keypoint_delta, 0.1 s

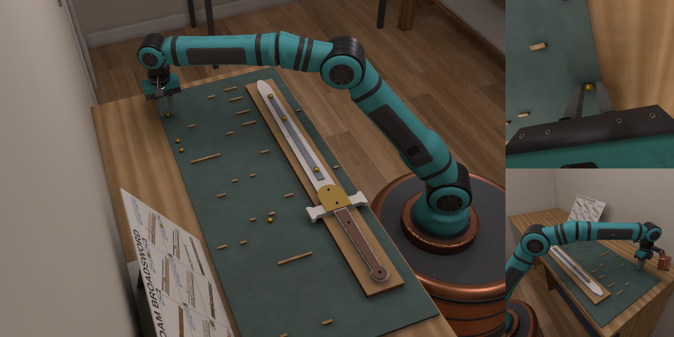R -340 1134 1427, 0 100 0, -94 0 -33, 25. Base. Camera 1167, -4 70 71, 100 5 0

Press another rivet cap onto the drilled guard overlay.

R500509500510499504491499497
